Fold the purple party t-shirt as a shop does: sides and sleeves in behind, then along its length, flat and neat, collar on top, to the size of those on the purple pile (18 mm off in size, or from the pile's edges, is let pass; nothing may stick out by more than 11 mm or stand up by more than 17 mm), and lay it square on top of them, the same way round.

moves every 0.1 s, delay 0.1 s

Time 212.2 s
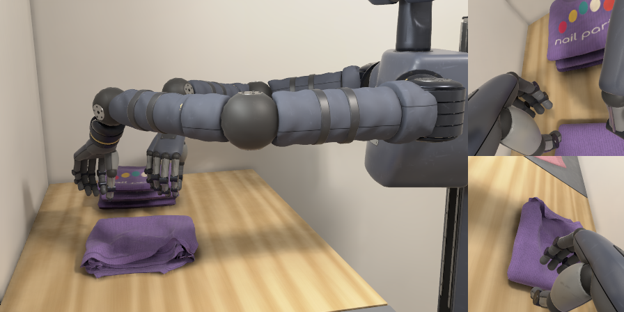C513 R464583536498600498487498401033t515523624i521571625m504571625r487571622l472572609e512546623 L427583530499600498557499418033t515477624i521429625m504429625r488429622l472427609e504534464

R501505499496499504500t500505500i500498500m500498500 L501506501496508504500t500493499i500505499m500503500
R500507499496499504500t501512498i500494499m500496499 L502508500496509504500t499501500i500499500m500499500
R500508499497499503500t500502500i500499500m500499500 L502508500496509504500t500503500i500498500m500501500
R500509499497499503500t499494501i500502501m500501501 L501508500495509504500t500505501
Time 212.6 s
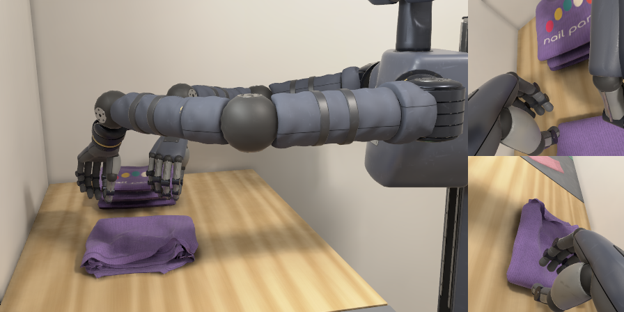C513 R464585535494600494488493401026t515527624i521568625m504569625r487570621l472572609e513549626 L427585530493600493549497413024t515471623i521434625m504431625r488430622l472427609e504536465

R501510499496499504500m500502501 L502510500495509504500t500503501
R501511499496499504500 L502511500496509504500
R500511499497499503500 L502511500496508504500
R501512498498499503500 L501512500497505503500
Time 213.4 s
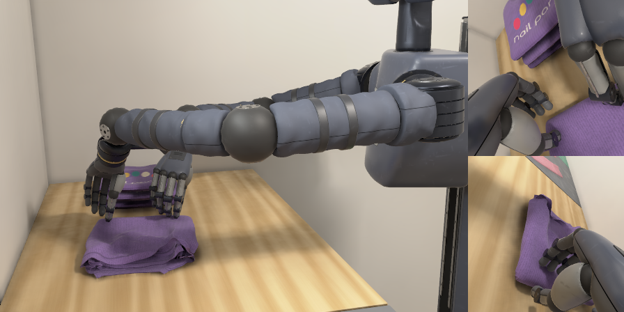C513 R464596533486598485491484402030t515524624i521569626m504569626r487570621l472572609e516558628 L428595529481597485530491405030t515476624i521431625m504431625r488430622l472427609e504540465

R501507500 L501507499
hold
R500501500 L500501500
hold
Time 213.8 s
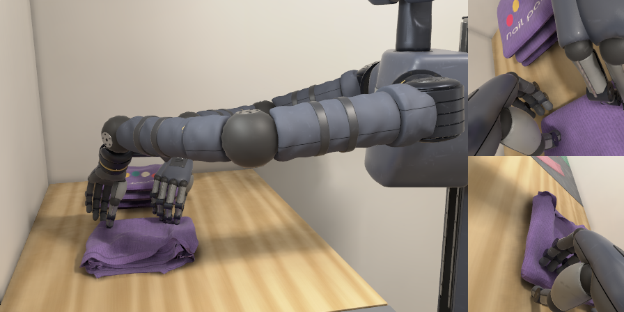C513 R464599533485598485492483402030t515524624i521569626m504569626r487570621l472572609e517560628 L428599529481597484530490405030t515476624i521431625m504431625r488430622l472427609e504542465

hold
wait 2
R501502500 L500501500
R501504500 L500503500
R500504500 L500504500
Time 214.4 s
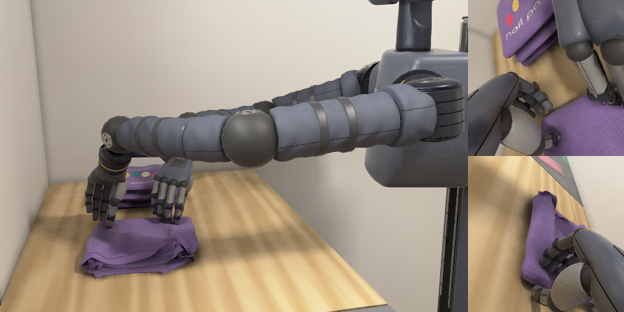C513 R464599533485598485492483402030t515524624i521569626m504569626r487570621l472572609e517560628 L428599529481597484530490405030t515476624i521431625m504431625r488430622l472427609e504542465

R499504500 L500503500
R500504500 L500503500
R500505500i500500499
Rt501500500 L500502500
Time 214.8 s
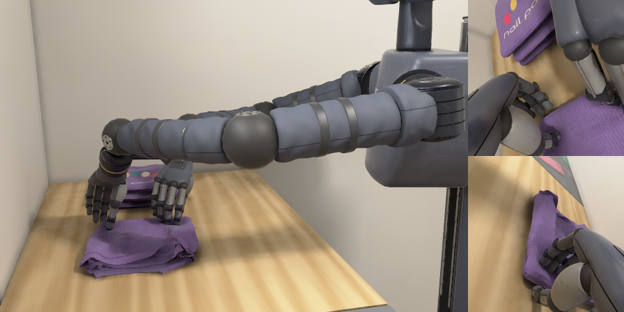C513 R464600533485598484492483402030t514524624i521569626m504569626r487570621l472572609e517561628 L428600529481597484530490405029t515476624i521431625m504431625r488430622l472427609e504543465

L500502500
L499503500
R500505500m500500499 L499503500
hold
L499504499
Rt502499500 Lt502500500i500499501
Ri500499501
Rm500500501
hold
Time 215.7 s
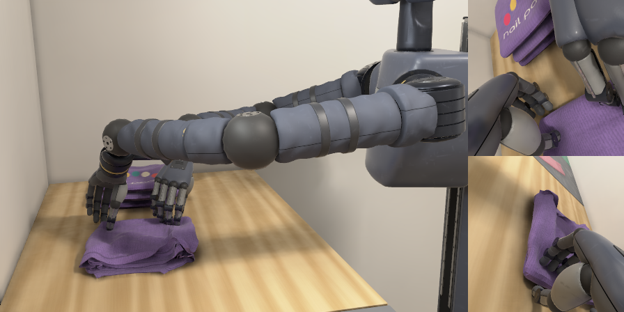C513 R464600533485598485492483402030t514525624i521570626m504569625r487570621l472572609e517561628 L428600529481597484530491405030t515476624i521432625m504431625r488430622l472427609e504543466

Rt503499501 L499504499
Lt502499500i500498500
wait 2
Rt501505500i500493499m500495500r500495500l501495500 Lt501495500i500504500m500504500r500505500l501505500
hold
Rt501506500i500494500m500495500r500495500l500495500 Lt500495500i500505500m500504500r500505500l500505500
Rt501505500i500495500m500495500r500495500l500495500 Lt500495500i500505500m500504500r500505500l500505500
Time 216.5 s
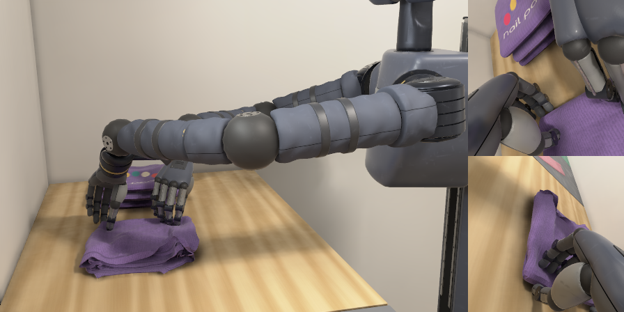C513 R464600533485598485492483402022t515528624i521565625m504565625r487565622l473567609e517561628 L428600529481597484530491405024t515474624i521434625m504435625r488435622l473432609e504543465

Rt500505500i500494500m500495500r500495500l500495500 Lt500495500i500505500m500504500r500505500l500505500
Rt500505500i500493500m500494500r500495500l500495500 Lt501494500i500505500m500504500r500505500l500505500
Rt500505499i500497499m500494499r500495500l500495500 Lt501493500i500505500m500504500r500505500l500505500
R499506501t500506500m500494500r500495500l500495500 Lt501498499i500506500m500505500r500505500l500505500
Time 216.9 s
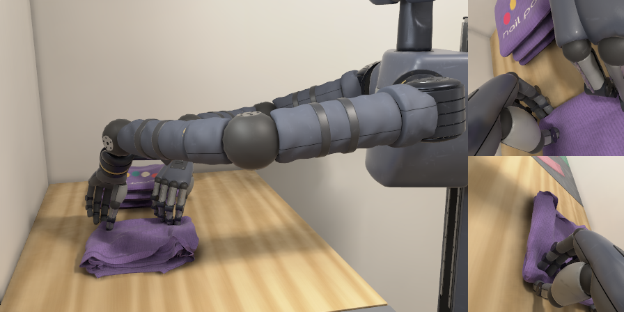C513 R464600533484597484492482402014t515533625i521562627m504560626r487559622l472561609e517561628 L428600529481597484530490405017t514471625i521440626m504439625r488441622l472438609e504543465

Rm500494500r500495500l500495500 Li500506500m500505500r500505500l500505500
Rt501506499m500493499r500495500l500495500 Li500507499m500505500r500505500l500505500
R500506502t501508499i500499500m500499499r500494500l500495500 Li500508499m500505500r500506500l500505500
Rt501508499r500494500l500495500 Li500508499m500506500r500506500l500505500
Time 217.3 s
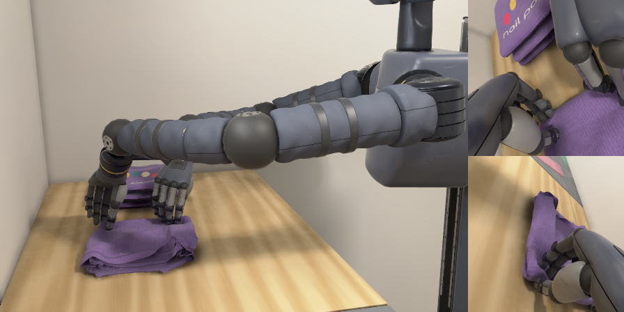C513 R464600533484597484492482402009t514536625i521562626m504557627r487553622l472554609e517561628 L428600529481597484530490405013t514473625i521445626m504444626r488447622l472445609e504543466

Rr500494500l500495500 Li500508498m500506499r500505500l500505500
Rt501507499i500497499m500497499r500500499l500499500 Lm500507499
Rt502515494i500491497m501494497r501504499l501504500 Lt502490498i499506498m500502498
Rt504527488i500485495m501490496 Lt503477494i499510496m500504498l501501500
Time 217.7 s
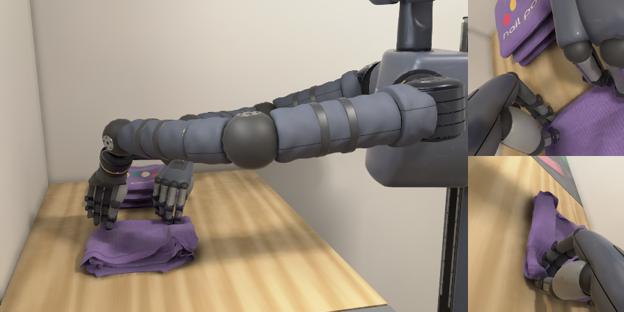C513 R464600533484597484492482402007t514539625i521563626m504559626r487550622l472550609e517561628 L428600529481597484530490405007t514474625i521452625m504451625r488453622l472450609e504543466

R499506501t506533483i499481493m501488495r500502500 L499505499t505466488i498515493m501507496
Lt505465486i498516492m501508496
R500507501t506530484 L499504500m501509496
L499504500t505465485i498517491
R499506501
hold
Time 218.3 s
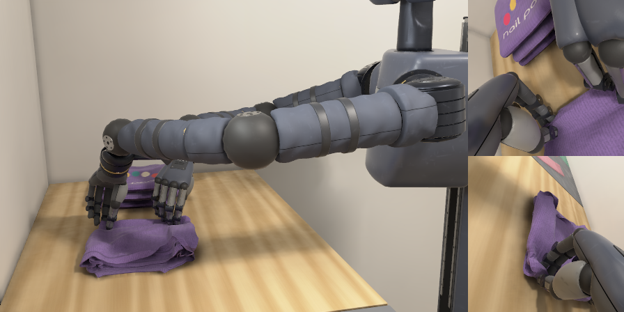C513 R464600533484597484492482402002t513543624i520561625m504558626r487553621l473554609e517561628 L428600529481597484530490405002t513469624i520453625m505451625r488453622l473451609e504543465

hold
Lm500510495
hold
L499503500
Lt506465485
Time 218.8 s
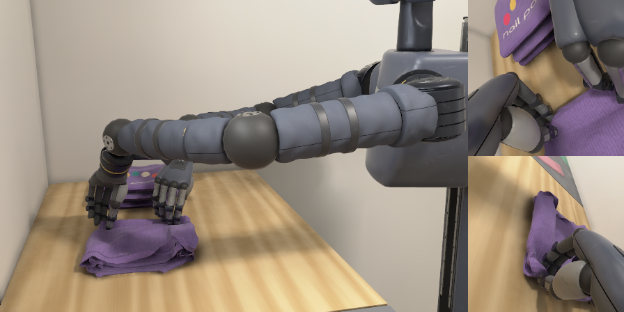C513 R464600533484597484492482402002t513543624i520561625m504558626r487553621l473554609e517561628 L428600529481597484530490405001t513469624i521452625m502452625r488453622l473451609e504543465

hold
L499504500
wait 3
R500503501 L498501499
R500500501 L498498499
R499496500 L499494499500501500500
R500491499 L499489498
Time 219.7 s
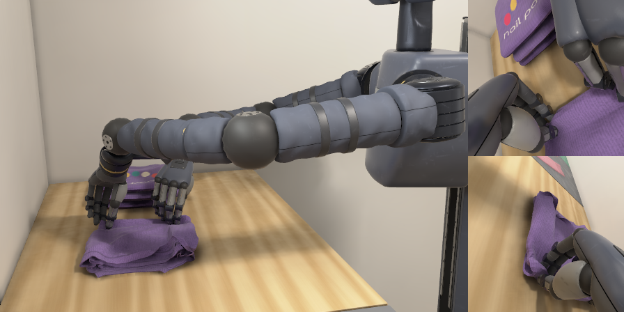C513 R464600533484597484492483402001t513543624i519561625m504558626r487553621l473554609e517561628 L428600529481597484530490405001t513468624i521452625m502452625r488453622l473451609e504543465

R501486499 L499485498500500500500
R501483499 L499483498
R500485499 L500484498
R500487499 L500487499
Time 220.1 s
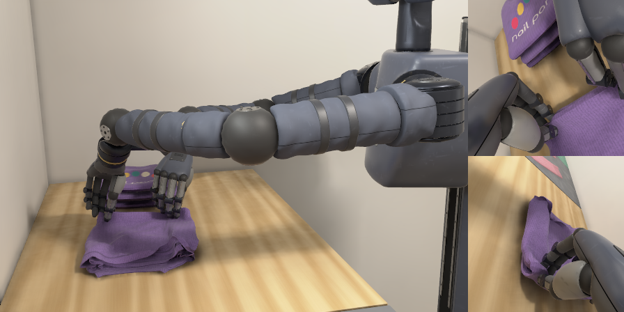C513 R464594533485598485492483402001t513543623i519560625m504558626r487553621l473554609e516558628 L428594528481597484529490405001t514468624i521451625m502452625r488453622l473451609e504540465

R500491499 L500491499
R500494500 L500494500
R500497500 L500497500
hold
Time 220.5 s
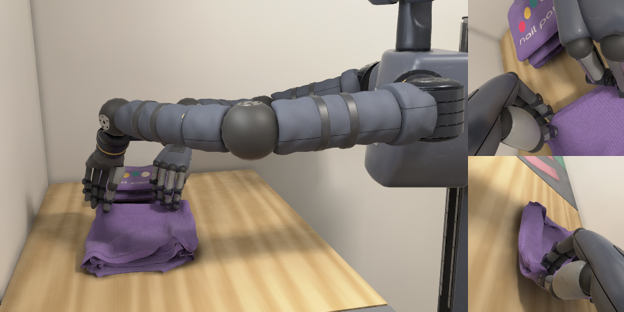C513 R464590532485598485492483402001t513543623i519560625m504558626r487553621l473554609e516556628 L428590528481597484529490405001t514468624i521451625m502452625r488453622l473451609e504538464

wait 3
L500499500
R500495500e499493500 L500495500e500493501
R500488500e499486500 L500488500e500486501
R501480500e500480500 L500480500e500480501
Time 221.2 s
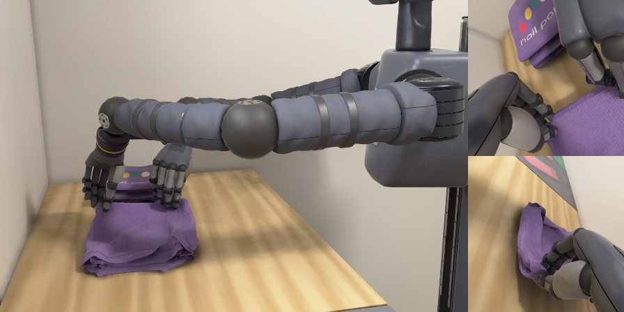C513 R464589532485598485492483402001t513543623i519560625m504558626r487553621l473554609e516555628 L428589528481597484529490405001t514468624i521451625m502452625r488453622l473451609e504537464

R501476500e500477500 L501475500e500477501
R501473501e499475500 L501472500e500475501
R500475500e499477500 L500475500e500477501
R500480500e500480499 L500480500e500481501
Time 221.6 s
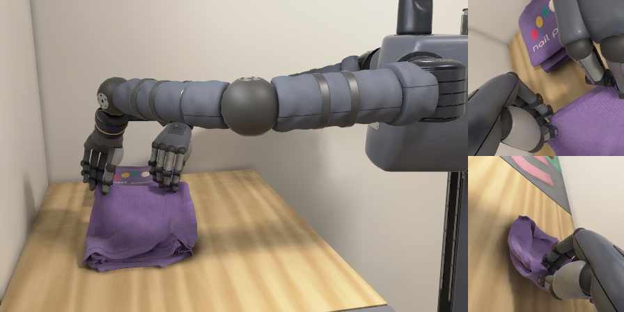C513 R464579532485598485492483402001t513543623i519560625m504558626r487553621l473554609e515546628 L428578528481597484529490405001t514468624i521451625m502452625r488453622l473451609e504527464

R500481500e500481499 L500482500e500481501
R500480500e500479500 L500480500e500479501
R501483500e500481500 L500482500e500480501
R501490500e501486500 L500489500e500486501
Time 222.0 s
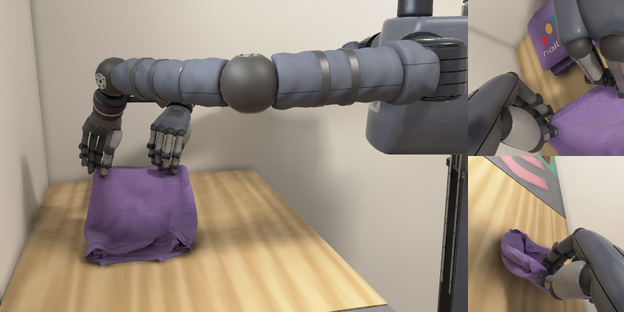C513 R464570532485598485492483402001t513543623i519560625m504558626r487553621l473554609e515537628 L428570528481597484529490405001t514468624i521451625m502452625r488453622l473451609e504518464

Re501495500
L500501500
hold
hold
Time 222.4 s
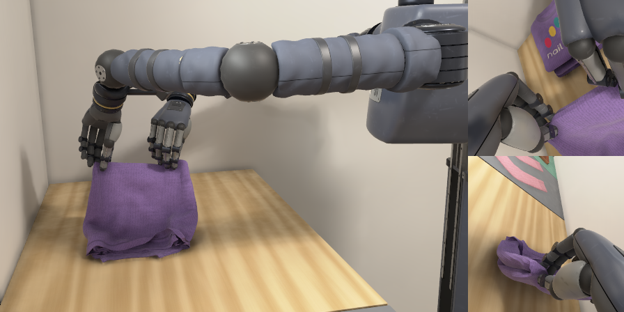C513 R464568532485598485492483402001t513543623i519560625m504558626r487553621l473554609e516533628 L428567528481597484529490405001t514468624i521451625m502452625r488453622l473451609e504515464

hold
hold
hold
hold
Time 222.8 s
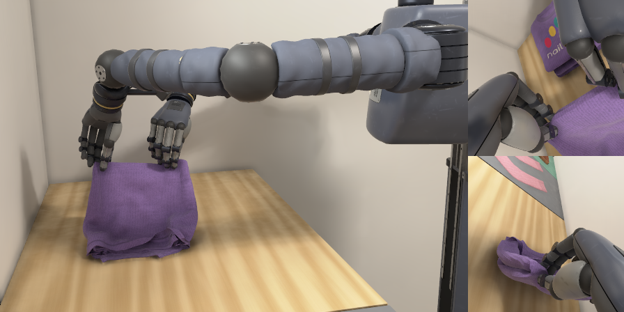C513 R464567532485598485492483402001t513543623i519560625m504558626r487553621l473554609e516533628 L428567528481597484529490405001t514468624i521451625m502452625r488453622l473451609e504515464

hold
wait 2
R500496500501499500500 L500496498
R499492500502498500500 L499493497501499500500
R499488498503498501500 L499488495503498500500
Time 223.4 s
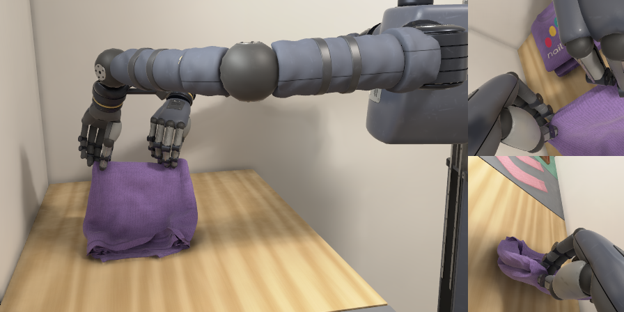C513 R464566532485598485493484402001t513543623i519560625m504558626r487553621l473554609e515533628 L428566527481597484529490405001t514468624i521451625m502452625r488453622l473451609e504515464

R499485498505497501500 L499485494505497501500
R497481498505496501500 L498481492505496501500
R497479498506495501500 L497479491506495501500
R496478499506495501500 L497479492506495501500
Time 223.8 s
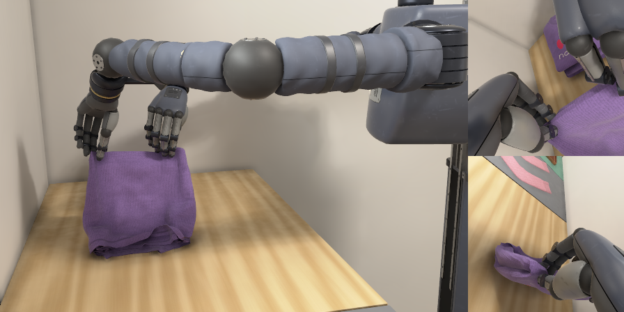C513 R463560532484598491498491400001t513543623i519560625m504558626r487553621l473554609e513528625 L427559525481598490534497406001t513468624i521451625m502452625r488453622l473451609e505514460

R495478499506496502500 L497479493506495501500
R496479499506496502500 L497479493506495502500
R496479500506495501500 L497479494506495502500e504492491
R495478500506495501500 L496479495506496501500m503510495e502491494
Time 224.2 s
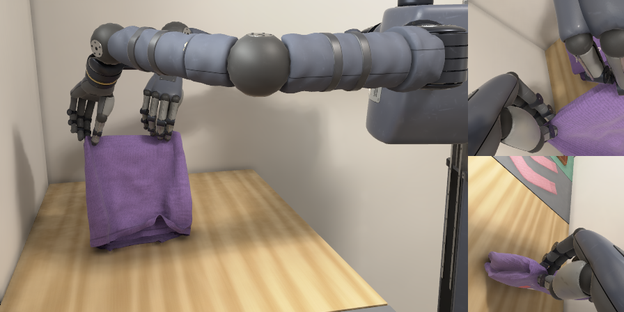C513 R461551532482598499505500400000t513544623i519560625m504558626r487553621l473554609e510520619 L425550522479598497541507409001t513468624i521451625m502452625r488453622l473451609e507512455

R494478500506495502500 L496479495506496501500
R494480500506496502500 L496480496506495502500
R495480500507496502500 L496480496507495503500
R494479501507495503500 L496479496507495503500
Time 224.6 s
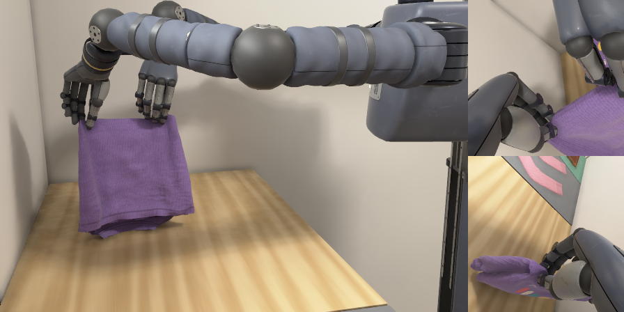C513 R458542532479598506512509401000t513544623i519560625m504558626r487553621l473554609e509512613 L423542520476597505547516413001t513468624i521451625m503451626r488453622l473451609e509509452

R494480501507495503500 L496480496507495503500
R493480502507496503500 L495480496507496503500
R492480503507496503500 L494480497507496503500
R492480504508495503500 L494480498507495503500t506466485
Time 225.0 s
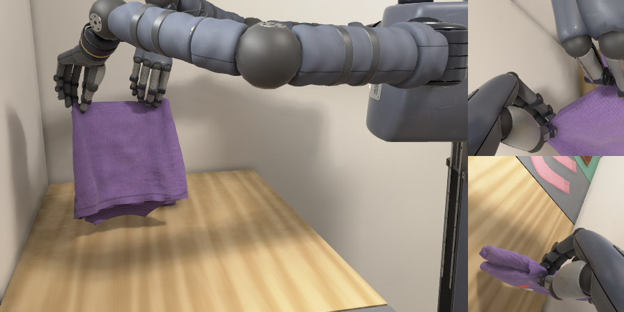C513 R455533533474595515518520404000t513544623i519560625m504558626r487553621l473554609e508504607 L421533519471595513551527419001t513467624i521451625m503451626r488453622l473451609e510508449

R492481504508495503500 L494480499507495503500
R493483504506496503500 L495483499506496502500
R494485503505497502500 L496486498505497502500
R495489503504498502500e504487489 L496489499504498502500e501496497
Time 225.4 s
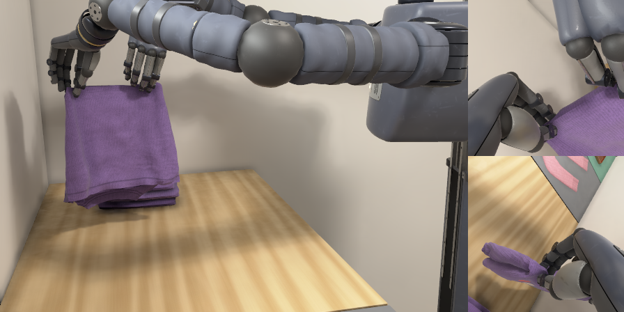C513 R451525535469592522523530407000t514544623i519560625m504558626r487553621l473554609e509497600 L419525518467592520556536425001t513467624i521451625m503451626r488453622l473451609e511507448

R497493502503498501500e505488494 L498493500503498501500
Re502493496 L499496500
hold
hold
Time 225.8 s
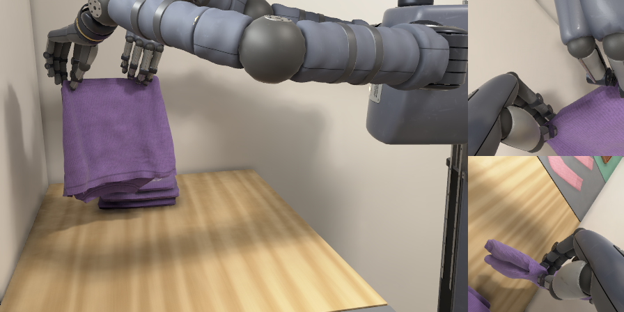C513 R450522535468591525525534409000t514544623i519560625m504558626r487553621l473554609e510492596 L418522518465591523557540428001t513467624i521451625m503451626r488453622l473451609e512506447

hold
hold
hold
hold
hold
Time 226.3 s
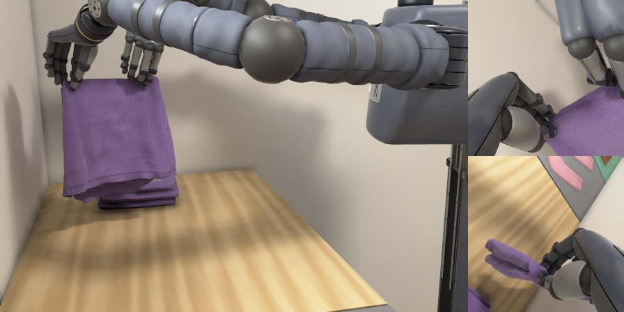C513 R450523535468591525525534409000t514544623i519560625m504558626r487553621l473554609e510492596 L418522518465591523557540428001t513467624i521451625m503451626r488453622l473451609e511506447

hold
hold
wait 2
R502499497499501500500 L502500497499501500500
R504499492 L504500493
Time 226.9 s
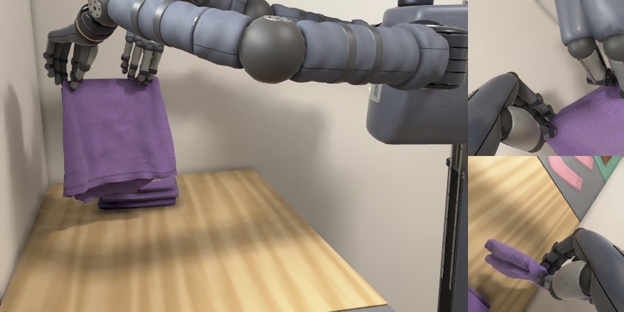C513 R450523535468591525525533409000t514544623i519560625m504558626r487553621l473554609e510492596 L418522518465591523556540428001t513467624i521451625m503451626r488453622l473451609e511506447

R507500487498502499500e502494498 L506500489498502499500
R509501482497502499500e502491497 L507500485497502499500
R510501479496503499500e502492497 L508501482496502499500
R512502477496504498500e501497494 L510502481496503498500
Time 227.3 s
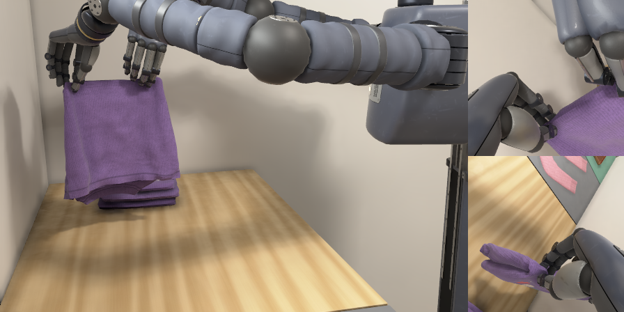C513 R453523529469593522522530407000t514544623i519560625m504558626r487553621l473554609e511490595 L420523513467592520555536425001t513467624i521451625m503451626r488453622l473451609e513506444

R512503476495504498500e500501494 L510503480496504498500
R512504476495503498500 L510504480496504498500
R511504477495503498500 L510505480495503498500
R511504477496504499500 L510505481495503498500
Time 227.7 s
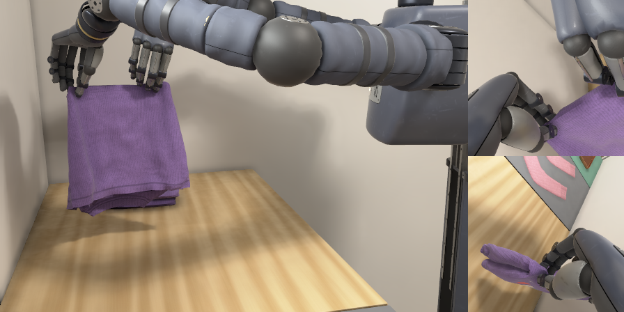C513 R458524519474595517518523404000t514544623i519560625m504558626r487553621l473554609e511490593 L425525504470594516552530420001t513467624i521451625m503451626r488453622l473451609e516506440

R511505477496504499500 L509505481496503498500
R511506476495503498500 L509506481496503498500
R511506477495503498500 L509506481495504498500
R511506477495504498500 L509506481495504498500
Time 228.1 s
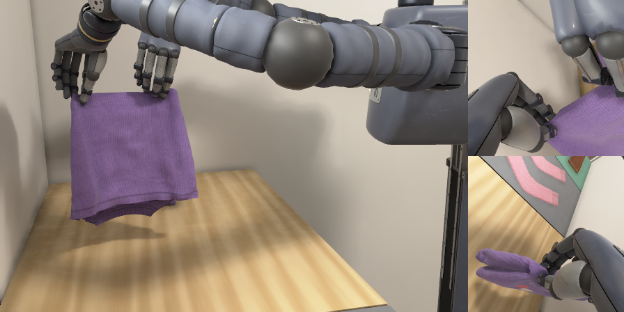C513 R463527508477596513513516402000t513544623i519560625m504558626r487553621l473554609e511492589 L429527496473596511549523416001t513467624i521451625m503451626r488453622l473451609e519507436

R511507475495504499500e500503492 L510507480495503498500
R512508473495504499500e501503491 L511508479495504498500
R513509472494504499500e500505490 L511509477495504498500
R512511472494503498500e500507488 L510511478495504499500
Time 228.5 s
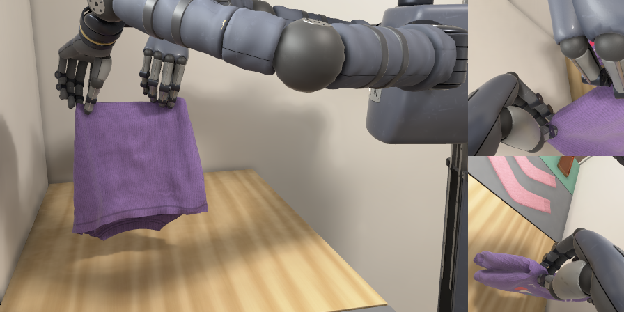C513 R468530497479598507508508401000t513544623i519560625m504558626r487553621l473554609e511494586 L434531487476597505544515412001t513467624i521451625m503451626r488453622l473451609e522508432

R510512475494503498500 L509512480494504499500
R509513478494504499500 L508512483494504498500
R507514485495504499500 L506513488494503498500
R505514492495503499500 L503515495495503498500
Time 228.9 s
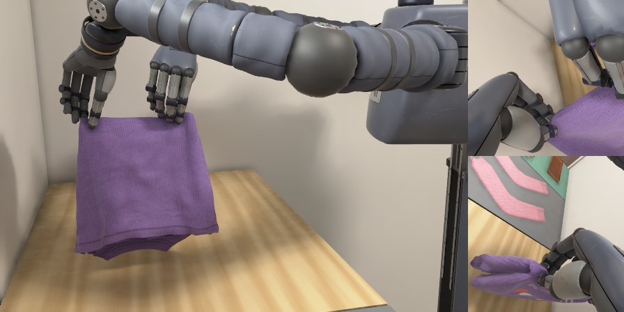C513 R473536486482598500502500400000t513544623i519560625m504558626r487553621l473554609e511498582 L437536478479598499539507408001t513467624i521451625m503452626r488453622l473451609e526509428

R501517501495502499500 L501517503495502499500e498501502
R498519509495501499500 L498519510495501499500e495500505
R496521517495500499500 L496520516495500499500
R496522521495500499500 L496522520496500499500
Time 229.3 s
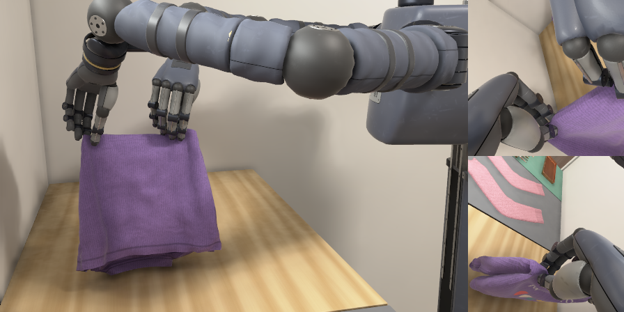C513 R473543487483598493500493400000t513544623i519560625m504558626r487553621l473554609e509503586 L437544479480598492537500407001t514467624i521451625m503452626r488453622l473451609e525509429

R496523521496500499500 L496522521496500499500
R497522520497500499500 L496522520496500499500
R497521519497500499500 L497521519497500500500
R497520518 L497521518498500500500
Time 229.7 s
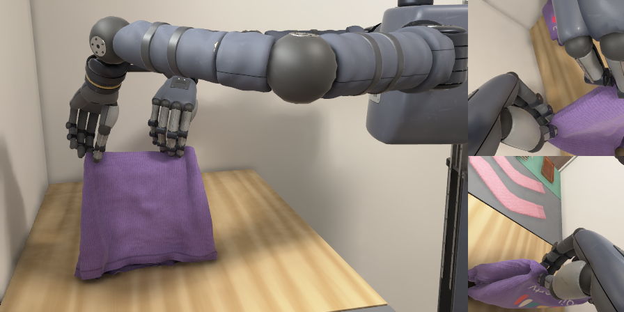C513 R471553495485598487500487401000t513544623i519560625m504558626r487553621l473554609e508511597 L435553488482597486537494407001t514467624i521451625m503452626r488453622l473451609e520512434

R496520518498500500500 L497520518498500500500
R496521518498500500500 L497520518498500500500
R496520519498500499500 L496520518498500500500e490502513
R497519519498500499500 L496520519498500500500e490501514
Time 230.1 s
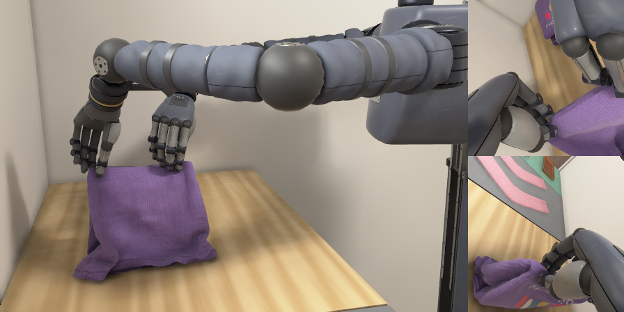C513 R470562503485598484500484401000t513544623i519560625m504558626r487553621l473554609e508519605 L434562495482597483537491407001t514467624i521451625m503452626r488453622l473451609e517515438

R496520519497500499500 L496519519497500500500e492505514
R497519519 L497518519
R497519519498500500500 L496519519498500499500
R496519519498500500500 L496519519498500499500
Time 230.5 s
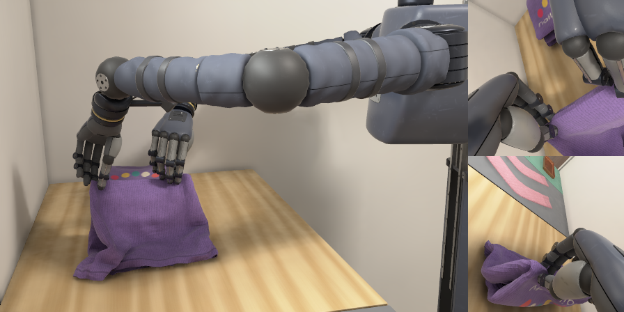C513 R468571511486597481500481402000t513544623i519560625m504558626r487553621l473554609e510526612 L432571503483597480537488408001t514467624i521451625m503452626r488453622l473451609e513517445

R496519520498500499500 L496519520498500500500
R496518520498500499500 L496518520498500500500
R496518521498500500500 L496517520498500500500
R496518521 L496517521498500500500
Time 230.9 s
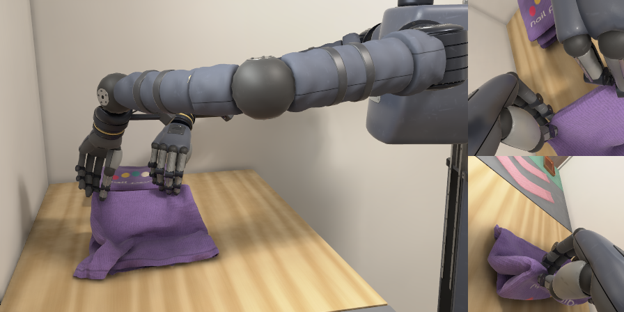C513 R466579519487597478500478403000t513544623i519560625m504558626r487553621l473554609e513533619 L430579512484596477537485408001t514467624i521451625m503452626r488453622l473451609e509520453

R496517520498500499500 L497518521498500500500
R496517521e507510512 L496518521
R496518521499500500500e508509512 L496517520498500500500
R496517521498500500500e508511511 L496517521
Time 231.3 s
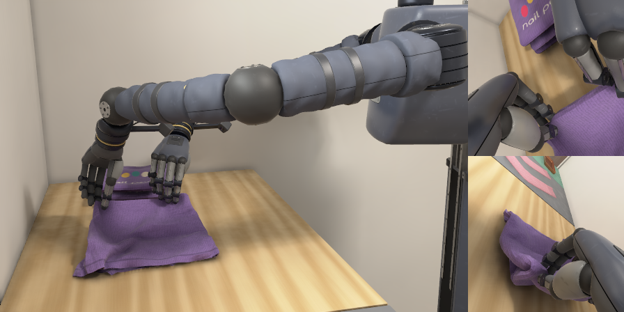C513 R464586529487596476500476403000t513544623i519560625m504558626r487553621l473554609e516538624 L428587521484596475537482409001t514467624i521451625m503452626r488453622l473451609e506524462

R496517521 L496516522498500500500
R496516521498501499500 L496516521498500500500
R496514519 L496514519
R497512516499500500500 L497512516499500500500
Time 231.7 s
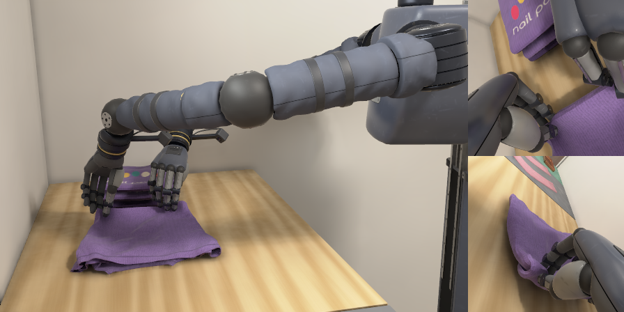C513 R462594537488596473499473404000t513544623i519560625m504558626r487553621l473554609e520543629 L427594530485595472537479409001t514467624i521451625m503452626r488453622l473451609e503527473

R498509511 L498508511499500500500
R499505508499500500500 L499505507499500500500
R499502504 L499502504
hold
